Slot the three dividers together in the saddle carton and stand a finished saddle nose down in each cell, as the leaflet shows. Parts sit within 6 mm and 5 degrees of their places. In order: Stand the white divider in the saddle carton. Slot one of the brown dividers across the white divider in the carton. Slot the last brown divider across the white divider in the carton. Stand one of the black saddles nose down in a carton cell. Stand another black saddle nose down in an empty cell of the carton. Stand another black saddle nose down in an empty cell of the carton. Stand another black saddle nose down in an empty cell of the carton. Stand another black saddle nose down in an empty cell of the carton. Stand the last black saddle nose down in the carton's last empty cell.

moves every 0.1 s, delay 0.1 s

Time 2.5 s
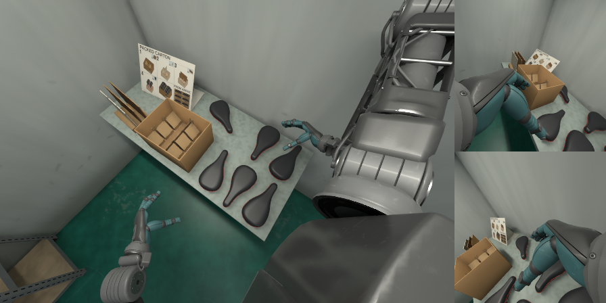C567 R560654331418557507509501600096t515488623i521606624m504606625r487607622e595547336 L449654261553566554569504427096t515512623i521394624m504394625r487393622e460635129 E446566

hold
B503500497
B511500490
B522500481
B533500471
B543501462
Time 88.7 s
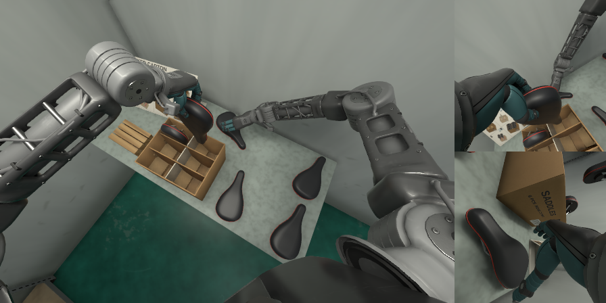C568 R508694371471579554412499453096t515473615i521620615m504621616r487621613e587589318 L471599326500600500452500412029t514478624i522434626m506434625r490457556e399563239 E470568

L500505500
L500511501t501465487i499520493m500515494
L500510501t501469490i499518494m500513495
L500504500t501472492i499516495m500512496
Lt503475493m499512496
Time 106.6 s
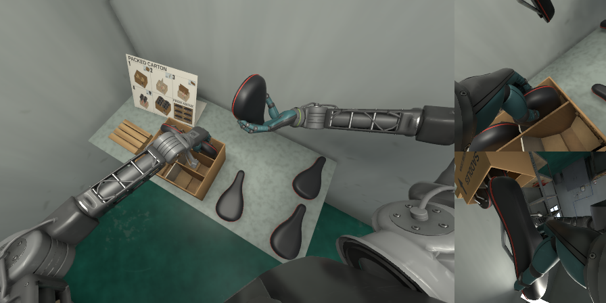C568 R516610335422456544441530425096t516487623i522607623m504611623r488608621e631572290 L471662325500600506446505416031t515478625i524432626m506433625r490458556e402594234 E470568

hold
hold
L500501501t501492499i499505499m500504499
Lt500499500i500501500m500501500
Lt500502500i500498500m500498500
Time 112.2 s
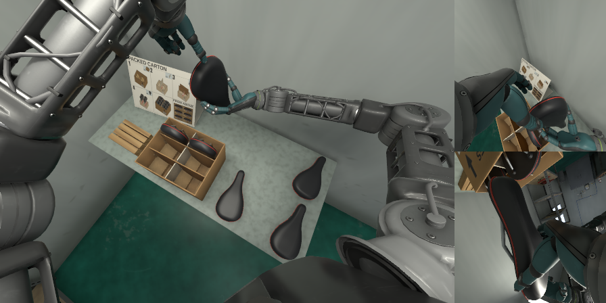C568 R486610353422456544441530425096t516487623i522606623m504611623r488608621e611591306 L475573346533594511574482435070t515496625i524411626m506411625r490460566e426551255 E470568

L506519509497502501500t500496500i500504500m500505500e510492503
L508521508497502500500t500496500i500504500m500505500e509494502
L508522506498501500500t500496500i500504500m500505500e507497502
R500499500 L508522504t500496500i500504500m500505500e504499501
L507521502t500496500i500505500m500505500e502498500
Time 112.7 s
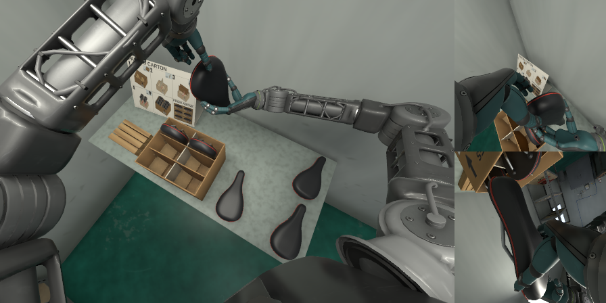C568 R486610353422456544441530425096t516487623i522606623m504611623r488608621e611591306 L479583350532595505572480434057t515490625i524417626m506419626r490460566e430549256 E470568

L505516501t500496500i500505500m500505500e501499500
L503510501t500496500i500505500m500505500
L502505501t500496500i500505500m501505500
L501503500t500496500i500506500m501505500
Lt500496500i500506500m500505500
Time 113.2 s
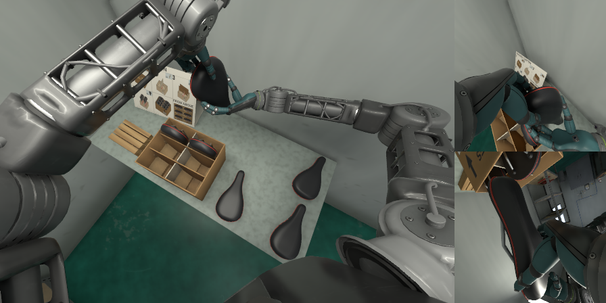C568 R486611353422456544441530425096t516487623i522606623m504611623r488608621e611591305 L481590350532595506572480434044t515484625i524425626m506427626r490460566e430549256 E470568

L500501500t500495500i500506500m500506500
L500501501t500495500i500506500m500506500
L501502501t500495500i500506500m500506500
Lt500500499i500506500m500500499
Lt501492499i500504499m500504498
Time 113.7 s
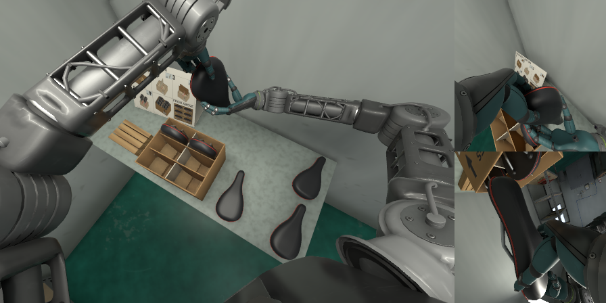C568 R486611353422456544441530425096t516487623i522606623m504610623r488608621e611591305 L481590350532595506572480434032t515480625i524433626m507433626r490460566e431550257 E470568

Lt502476494i499510497m499511496r500500498
Lt504462487i498517494m499518493r500500497
Rt497529504i498484503m500491501r502490502 Lt504459484i497520493m499520492
R500500500t499510503i499495502m500497501r501496501 Lt504459484i497521492m499521491r500500497
R501500499t500499500i500501499m500501499r500501499 L500500500r500500497
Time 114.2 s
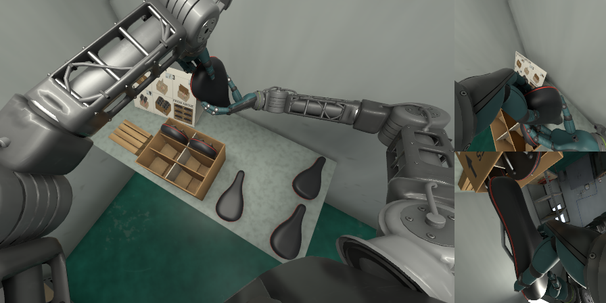C568 R486611353422456544441530425096t516486622i522606623m504610623r488607621e611591305 L481591350532595506572480434029t515478624i524434626m507434625r490460563e431550257 E470568

R505500496t500498499i500504498m500503498r500504498
R510500492t500497499i500505497m500505497r500505497 L499500500500501500500r500500497
R519502485t499488494i499516489m500513491r500509494 L496498499500503501500
R527505478t502487492m500509494r500509494 L493496497501505501500
R530509473500499498500t500492494i499508495m500503498r500508495 L487493494502509502500r500499498
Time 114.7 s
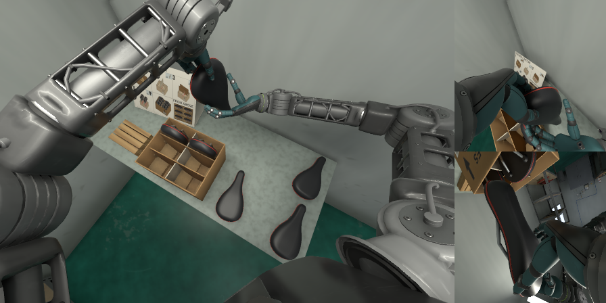C568 R492611348422456544441530425096t516477619i521618616m504620617r488615616e618588301 L480591350531595505570480432029t515478624i524434625m506434625r490460559e429550256 E470568

R529513470500497496500t500498497i500498502m500498501 L482491492502513503500
R524520467500493492500t498501499m500498501 L478489491502516503500
R519526464499491489500t499501500i500497502 L476489490502517503500r500499499
R516531463499489486500 L476491490502517504500
R514533462500488485500 L476493490502517504500e475499483
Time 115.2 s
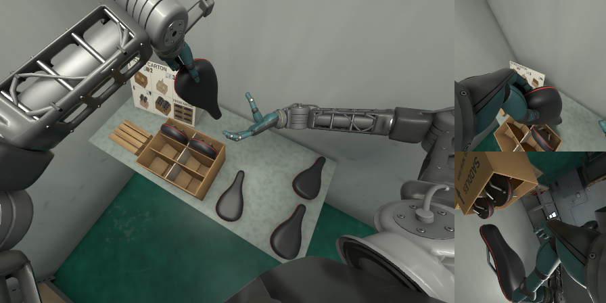C568 R505621330413467536453536419096t515473614i521619615m504620617r487621613e627579294 L470586345527596501551487415029t515478624i524434625m506434625r490458557e415550249 E470568

R514534463500488485500 L477496490502518504500e476500483
R515533463500488485500 L476497489502518504500
R517532463500488484500 L476499489502517504500
R519532463500488484500 L476500490502517504500
R521531464499489485500 L477503490502518504500
